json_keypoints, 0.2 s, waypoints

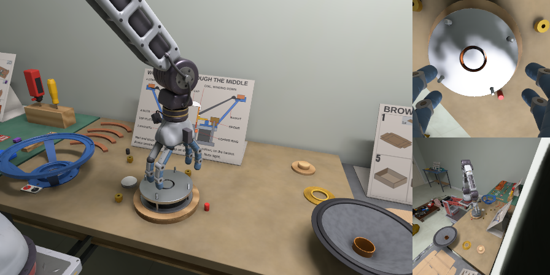R 640 -245 104, 0 1 -100, 87 -48 -1, 107, tips 18 -61 147, 18 62 147, -18 62 147, -18 -62 147. Base. Camera 108 -455 488, 87 21 -45, 26 -96 5
{"arm": {"points": [640.2, -246.3, 223.6, 584.0, -213.9, 104.3, 695.3, -275.6, 103.0], "thumb": [18.4, -61.3, 146.9], "index": [18.4, 61.9, 146.9], "middle": [-18.4, 62.0, 147.1], "ring": [-18.4, -61.7, 147.0]}, "base": [0.0, 0.0, 0.000]}

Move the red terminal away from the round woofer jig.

{"arm": {"points": [640.6, -263.4, 222.6, 603.1, -219.4, 103.2, 678.0, -304.1, 102.1], "thumb": [18.4, -56.3, 146.9], "index": [18.4, 50.9, 146.9], "middle": [-18.4, 51.0, 147.1], "ring": [-18.4, -51.7, 147.0]}, "base": [0.0, 0.1, 0.000]}
